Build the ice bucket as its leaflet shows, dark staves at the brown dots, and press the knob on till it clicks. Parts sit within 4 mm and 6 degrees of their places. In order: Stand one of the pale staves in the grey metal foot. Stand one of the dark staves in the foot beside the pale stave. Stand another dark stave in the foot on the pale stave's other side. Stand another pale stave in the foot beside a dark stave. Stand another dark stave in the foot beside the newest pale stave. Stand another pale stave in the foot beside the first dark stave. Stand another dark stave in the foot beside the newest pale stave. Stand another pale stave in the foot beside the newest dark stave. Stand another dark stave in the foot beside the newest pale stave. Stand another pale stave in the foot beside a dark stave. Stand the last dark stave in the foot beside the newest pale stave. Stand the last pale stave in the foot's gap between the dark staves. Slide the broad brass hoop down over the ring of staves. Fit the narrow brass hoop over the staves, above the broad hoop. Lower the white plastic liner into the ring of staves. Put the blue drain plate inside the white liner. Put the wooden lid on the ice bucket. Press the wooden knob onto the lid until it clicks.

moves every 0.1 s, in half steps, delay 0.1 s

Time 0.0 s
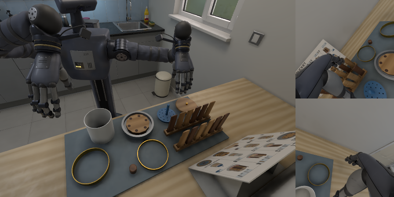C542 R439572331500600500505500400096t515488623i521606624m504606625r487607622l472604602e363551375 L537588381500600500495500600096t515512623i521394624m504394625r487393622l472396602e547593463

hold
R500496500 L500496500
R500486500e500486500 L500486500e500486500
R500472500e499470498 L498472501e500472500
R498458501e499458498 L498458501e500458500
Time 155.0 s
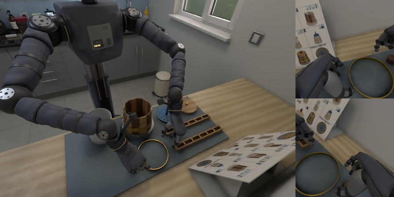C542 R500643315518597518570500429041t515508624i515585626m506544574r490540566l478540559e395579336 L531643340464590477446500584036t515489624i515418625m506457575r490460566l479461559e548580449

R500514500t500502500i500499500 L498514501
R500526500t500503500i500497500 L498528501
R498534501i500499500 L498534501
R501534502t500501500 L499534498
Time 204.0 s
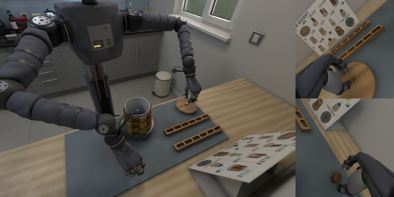C542 R492642311500600500579500439046t516517625i523577626m506577626r490540567l479539560e395571333 L571639412500600500462500592022t515472624i523434625m506435625r490460566l479461559e558559508

L500500500
hold
hold
L499510498
L497528500
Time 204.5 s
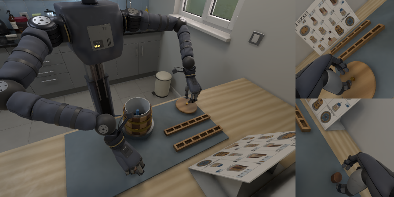C542 R492642311500600500579500439046t516517625i523577626m506577626r490540567l479539560e395571333 L571640412500600500462500592022t515472624i523434625m506435625r490460566l479461559e558559508

L498538501
L498538501
L500526500
L500512500
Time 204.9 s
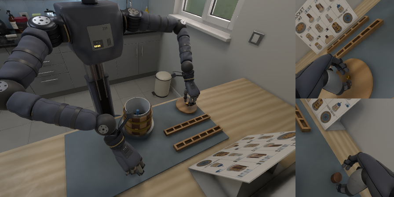C542 R492642311500600500579500439046t516517625i523577626m506577626r490540567l479539560e395571333 L571648412500600500462500592022t515472624i523434625m506435625r490460566l479461559e558562506

hold
Li500501500
Lt500496500i500505500m500504500
Li500505500
Lt500496500i500506500m500505500
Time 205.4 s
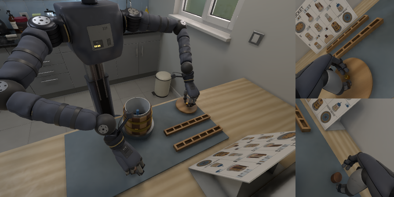C542 R492642311500600500579500439046t516517625i523577626m506577626r490540567l479539560e395571333 L571648412500600500462500592021t515471624i524435626m506435625r490460566l479461559e558562505

Lt500496500i500506500m500505500
Li500506500m500505500
Lt499496500i500506500m500505500
Lt499496500i500506500m500505500
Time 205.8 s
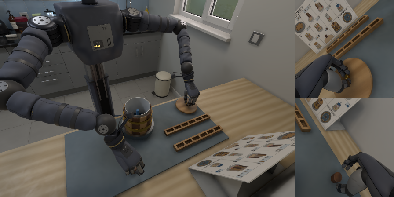C542 R492642311500600500579500439046t516517625i523577626m506577626r490540567l479539560e395571333 L571648412500600500462500592009t516466624i524443626m506442625r490460566l479461559e558562505

Lt500501500i500501499m500505500
Lm500505500
Lt501494498i499505498m500502498
Lt501487496i498509498m500504497r500500497l500500498
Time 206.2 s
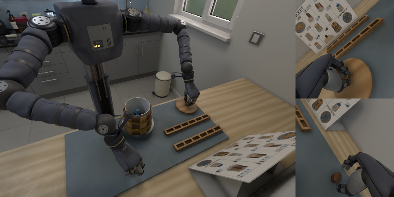C542 R492642311500600500579500439046t516517625i523577626m506577626r490540567l479539560e395571333 L571648412500600500462500592006t515467625i524445626m506446626r490460566l479461559e558562505

L498500501t501486496l501500497
L497492500r500500497
L496480498i498508497m500504498r500500497l501499497
L485464491r500500497
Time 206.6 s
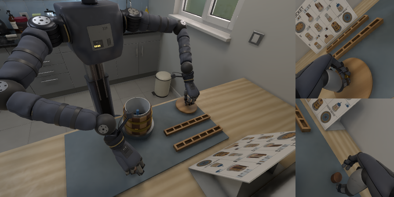C542 R492642311500600500579500439046t516517625i523577626m506577626r490540567l479539560e395571333 L570648412500600500462500592003t515464624i524446626m506447625r490460563l479461557e558562506

L468452482i498509496r500500497l500500498
L451440472t501487496r500500497l500500498
L439436467t502485495i497510496m499505497l500500498
L432434461t502483494i497510496m499506497r500499497l500499498
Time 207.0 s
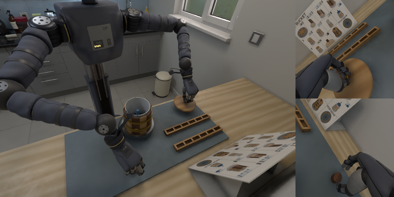C542 R492642311500600500579500439046t516517625i523577626m506577626r490540567l479539560e395571333 L564639409500600500462500592002t515464624i525447626m507447625r490460560l479460554e558560506

L431436460l500499498e510488467
L431434460i497511496e511484459
L431436463r499499499l500499499
L431436463
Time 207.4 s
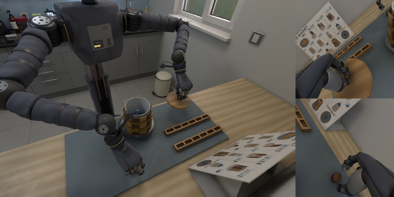C542 R492642311500600500579500439046t516517625i523577626m506577626r490540567l479539560e395571333 L550625400500600500462500592001t515463624i525447626m506447625r491459557l478459552e560558500

L429438461
L429436461t503485495r500498499
L429438461
L427444461e500476419
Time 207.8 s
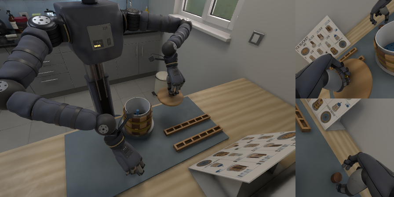C542 R492642311500600500579500439046t516517625i523577626m506577626r490540567l479539560e395571333 L535611392500600500462500592001t515463624i525447626m506447625r490458556l478458551e562556487

L423454459
L417468455i496512495
L413482453
L412494452
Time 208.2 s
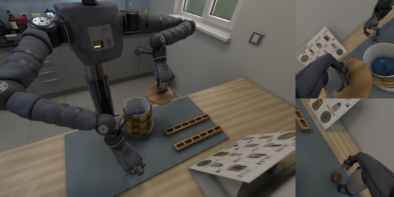C542 R492642311500600500579500439046t516517625i523577626m506577626r490540567l479539560e395571333 L518601383500600500462500592001t515463624i524447626m506447625r490457556l478458551e561553468

L414500451m500505498
L421504457e460502409
L435508465e465502429
L457510477e474506454
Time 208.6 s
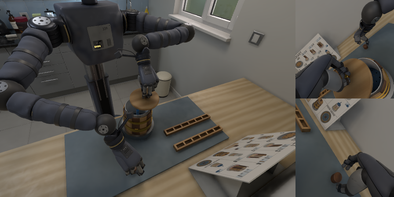C542 R492642311500600500579500439046t516517625i523577626m506577626r490540567l479539560e395571333 L500601373500600500462500592002t515464624i523447626m506447625r490457556l478458551e554553447

L483510491e491504482
L498504497e495502494
Le500502500
hold
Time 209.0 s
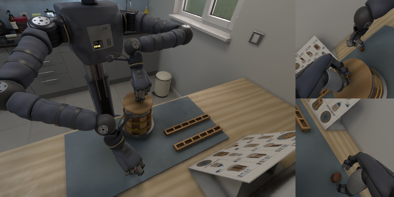C542 R492642311500600500579500439046t516517625i523577626m506577626r490540567l479539560e395571333 L494603369500600500462500592002t515464624i523447626m506447625r490457556l478458551e550554441

hold
L498498501
L498500504492500496500i497513494m500504498
L496504505484500492500
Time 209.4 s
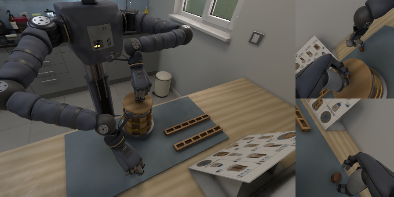C542 R492642311500600500579500439046t516517625i523577626m506577626r490540567l479539560e395571333 L494603369500600500462500592002t515464624i523447626m506447625r490457556l478458551e550554441

L496512505486500495500
L500518503
L500520500499500498500
L500518500
